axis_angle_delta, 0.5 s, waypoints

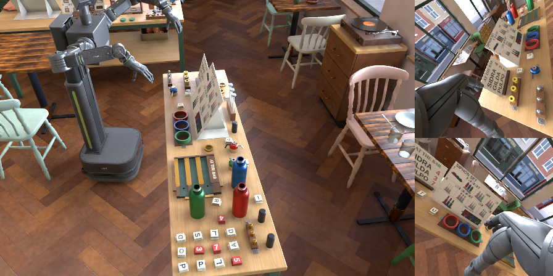R 460 -412 339, 0 0 -100, 100 0 0, 81, tips 13 -10 103, 18 89 104, 3 90 105, -11 90 102, -24 88 86. L 540 226 340, 0 0 -100, -87 50 0, 81, tips 13 10 103, 18 -89 104, 3 -90 105, -11 -90 102, -24 -88 86. Base. Camera 900 -1969 1312, -4 75 -66, 100 5 -1

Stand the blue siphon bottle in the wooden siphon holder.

right position: 0.0 0.0 0.0; rotation: -0.78 -0.62 0.06 0.1; thumb: 0.0 0.0 0.0; index: 0.0 0.0 0.0; middle: 0.0 0.0 0.0; ring: 0.0 0.0 0.0; little: 0.0 0.0 0.0
left position: 0.0 0.1 0.0; rotation: -1.00 0.02 0.09 0.1; thumb: 0.0 0.0 0.0; index: 0.0 0.0 0.0; middle: 0.0 0.0 0.0; little: 0.0 0.0 0.0
base: 1.0 -8.5 6.8
